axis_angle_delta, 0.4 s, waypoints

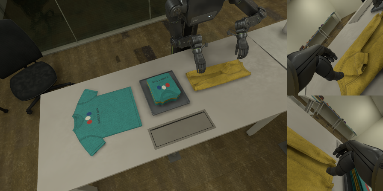R 428 -148 100, 25 -2 -97, 96 -13 25, 41, tips 13 13 105, 18 66 105, 3 66 105, -10 66 102, -23 68 92. L 420 133 115, 19 -5 -98, -93 31 -19, 41, tips 13 -13 104, 18 -66 105, 3 -66 105, -10 -66 102, -23 -68 91. Base. Camera 1070 -685 997, -55 9 -83, 31 95 -10

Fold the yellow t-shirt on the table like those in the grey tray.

right position: 0.5 0.7 0.7; rotation: 0.01 -0.42 0.91 23.5; gripper: 4.1; thumb: 0.0 0.0 0.0; index: 0.0 0.1 0.0; middle: 0.0 0.0 0.0; ring: 0.0 0.0 0.0; little: 0.0 0.0 0.0
left position: 3.6 -5.5 0.0; rotation: 0.08 0.18 -0.98 18.3; gripper: 4.1; thumb: 0.0 0.0 0.0; little: 0.0 0.0 0.0
base: 0.0 0.0 0.0
